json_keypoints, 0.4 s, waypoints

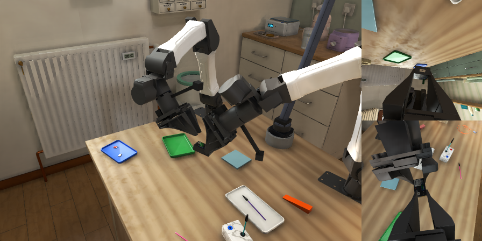R 367 -78 165, -9 63 -77, 92 35 18, 22. L 350 -31 115, 36 -63 -69, 93 33 18, 34. Camera 856 426 617, -56 -66 -51, -76 65 0
{"right": {"points": [376.9, -154.0, 257.9, 347.3, -85.8, 161.4, 386.0, -71.0, 169.2]}, "left": {"points": [306.2, 44.7, 198.1, 374.7, -21.7, 120.3, 324.5, -39.6, 110.4]}}

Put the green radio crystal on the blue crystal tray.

{"right": {"points": [376.3, -136.3, 231.8, 346.1, -67.0, 136.2, 384.8, -52.2, 144.0]}, "left": {"points": [306.2, 44.6, 198.1, 370.1, -23.3, 119.4, 329.1, -38.0, 111.3]}}
